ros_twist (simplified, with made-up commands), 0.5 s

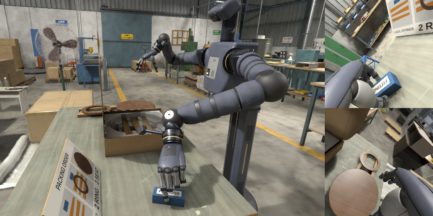R 447 -248 266, 0 0 -100, 100 0 0, 96, tips 15 -12 123, 21 106 124, 4 106 125, -13 107 122, -28 104 102. L 484 598 26, -6 24 -97, -35 -91 -21, 22, tips 15 -21 124, 15 -72 126, 6 -44 74, -10 -40 65, -21 -39 59. Base. Camera 598 1066 428, -18 -94 -30, -98 18 3

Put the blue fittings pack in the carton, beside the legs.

right_twist: {linear: {x: 0.000, y: 0.000, z: 0.000}, angular: {x: 0.00, y: 0.00, z: 0.00}}
right_gripper: {position: 0.096}
right_thumb: {thumb_x: 0.000, thumb_y: 0.000, thumb_z: 0.000}
right_index: {index_x: 0.000, index_y: 0.000, index_z: 0.000}
right_middle: {middle_x: 0.000, middle_y: 0.000, middle_z: 0.000}
right_ring: {ring_x: 0.000, ring_y: 0.000, ring_z: 0.000}
right_little: {little_x: 0.000, little_y: 0.000, little_z: 0.000}
left_twist: {linear: {x: -0.001, y: -0.001, z: 0.025}, angular: {x: 0.00, y: 0.00, z: 0.00}}
left_gripper: {position: 0.004}
left_thumb: {thumb_x: 0.002, thumb_y: -0.024, thumb_z: -0.005}
left_index: {index_x: 0.003, index_y: 0.023, index_z: -0.005}
left_middle: {middle_x: 0.000, middle_y: 0.000, middle_z: -0.007}
left_ring: {ring_x: 0.000, ring_y: 0.000, ring_z: -0.010}
left_little: {little_x: 0.003, little_y: -0.002, little_z: -0.009}
cmd_vel: {linear: {x: 0.000, y: 0.000}, angular: {z: 0.000}}
